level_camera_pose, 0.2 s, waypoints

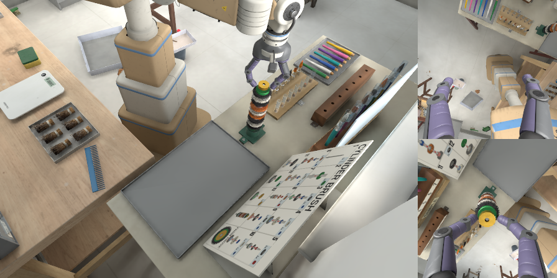R 160 556 558, 0 100 0, -98 0 18, 38, tips 0 -27 146, 0 27 147. L 198 254 1037, 0 100 0, -37 0 -93, 126, tips 0 75 146, 0 -74 147. Base. Camera 804, 0 83 55, 100 -1 0
R540639389500600500402500518038t500500500i500500500 L549564509500600500463500407126t500500500i500500500 B500500500

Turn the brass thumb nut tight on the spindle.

R540639389500600500402500518028t500505500i500494500
